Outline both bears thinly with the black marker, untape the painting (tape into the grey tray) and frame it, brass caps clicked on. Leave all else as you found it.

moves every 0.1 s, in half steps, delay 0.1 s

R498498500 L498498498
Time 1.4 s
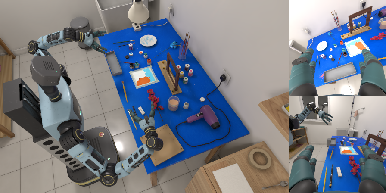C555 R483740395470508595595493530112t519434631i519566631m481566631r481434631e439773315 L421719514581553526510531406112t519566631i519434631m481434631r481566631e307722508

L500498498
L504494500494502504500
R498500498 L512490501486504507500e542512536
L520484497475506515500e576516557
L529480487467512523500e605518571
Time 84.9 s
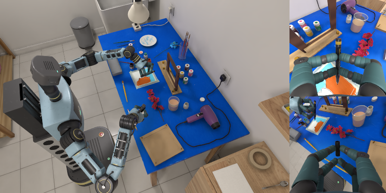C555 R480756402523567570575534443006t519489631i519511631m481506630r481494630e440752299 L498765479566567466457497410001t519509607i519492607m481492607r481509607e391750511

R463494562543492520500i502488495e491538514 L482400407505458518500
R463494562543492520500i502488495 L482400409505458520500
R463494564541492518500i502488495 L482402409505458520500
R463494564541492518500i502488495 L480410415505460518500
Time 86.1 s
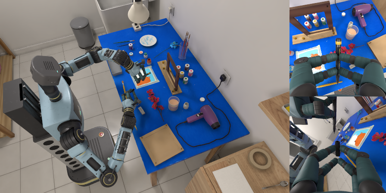C555 R462752436498507600560580495006t519489631i519511631m481506630r481494630e434779318 L487737450557582502504500400001t519509607i519492607m481492607r481509607e410730496

R483498571512498505500i502488495
R490498554i502488495
Ri502488495
Ri502488495
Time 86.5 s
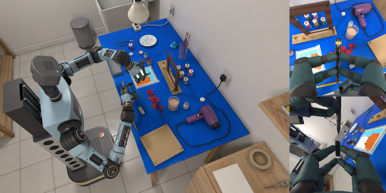C555 R460751447497500600557582502006t519489631i519511631m481506630r481494630e435783327 L487738450557582502504500400001t519509607i519492607m481492607r481509607e410730496

Ri502488495
Ri502488495
Ri502488495
Ri502488495
Ri502488495
Ri502488495
Ri502488495
Ri502488495
Ri502488495
Ri502488495
Ri502488495
Ri502488495
Ri502488495
Ri502488495
Ri502488495
Ri502488495
Ri502488495
Ri502488495
Ri502488495
Ri502488495
Ri502488495
R500500500i502488495
R504502500i502488495
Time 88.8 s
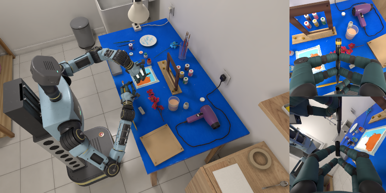C555 R460752447497500600557582502006t519489631i519511631m481506630r481494630e435782327 L487738450557582502504500400001t519509607i519492607m481492607r481509607e410730496

R508502500i502488495
R508498500i502488495 Lm500515486
R508494500i502488495
R508492498i502488495
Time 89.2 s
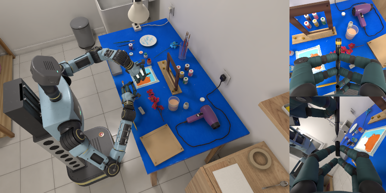C555 R462752447497500600557582502006t519489631i519511631m481506630r481494630e436782328 L487738450557582502504500400001t519509607i519492607m481492607r481509607e410730496

R510490498i502488495
R510490500i502488495
R510490500i502488495
R510490500i502488495
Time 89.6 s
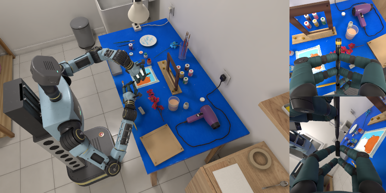C555 R464750447497500600557582502006t519489631i519511631m481506630r481494630e437782329 L487738450557582502504500400001t519509607i519492607m481492607r481509607e410730496

R510490500i502488495
R510490500i502488495
R508492500i502488495
Ri502488495
